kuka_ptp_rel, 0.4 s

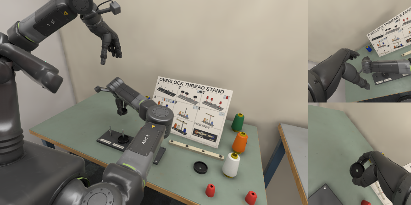R joints 107 6 -83 68 61 -72 51, 670 62 840, 1 1 -100, 97 25 1, 53, tips 15 13 124, 24 81 125, 6 81 125, -10 41 57, -22 42 52. L joints 151 8 -81 66 -86 102 -122, 517 -5 1180, 0 0 -100, -100 0 0, 96, tips 15 12 123, 21 -106 124, 4 -106 125, -13 -107 122, -28 -104 102. Torso joints 124. Base. Camera -48 -371 1333, 84 28 -47, 32 -95 1

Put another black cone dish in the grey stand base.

R: PTP_REL {A1 1.78, A2 5.14, A3 0.16, A4 20.79, A5 -0.59, A6 -8.70, A7 13.68}
R: GRIP(38.4)
R: SET_ring({ring_x -1.0, ring_y 1.8, ring_z -0.4})
L: PTP_REL {A1 -0.06, A2 -0.01, A3 -0.03, A4 -0.01, A5 -0.02, A6 -0.04, A7 -0.01}
